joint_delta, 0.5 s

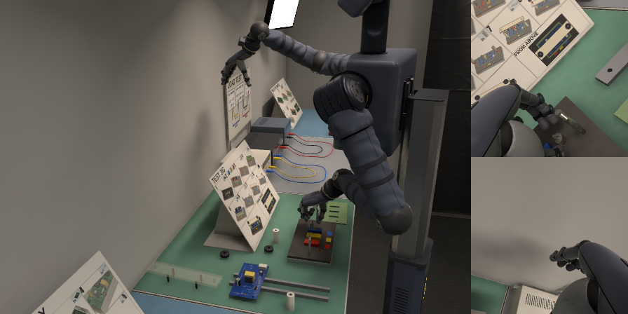R joints 87 34 -61 95 -122 96 -129, 611 -148 511, 0 0 -100, 100 0 0, 96, tips 15 -12 123, 21 106 124, 4 106 125, -13 107 122, -28 104 102. L joints -31 4 -50 112 -51 -61 56, 225 -22 61, 4 -4 -100, -100 2 -4, 28, tips 15 -25 124, 24 -68 125, 6 -68 125, -10 -40 66, -21 -39 59. Torso joints 929. Base. Camera -250 1221 822, 50 -78 -36, -85 -53 -5

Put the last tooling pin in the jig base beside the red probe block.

R498502500500500498499500t500500500 L614494433598692392220501t500500500i500500500m500500500r500500501l500501501 T501 B500500500
